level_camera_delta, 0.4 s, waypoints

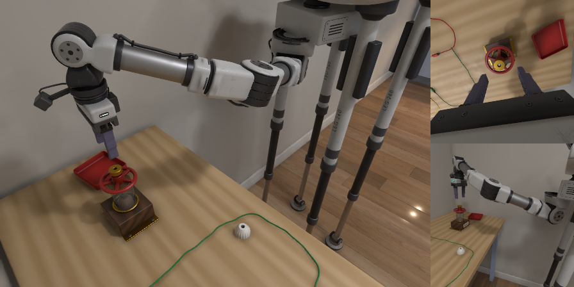R -250 400 505, 0 100 -1, -62 0 79, 60. Base. Camera 1502, -1 62 78, 100 2 0

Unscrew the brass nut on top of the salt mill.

R500505499500505499500 B500500500
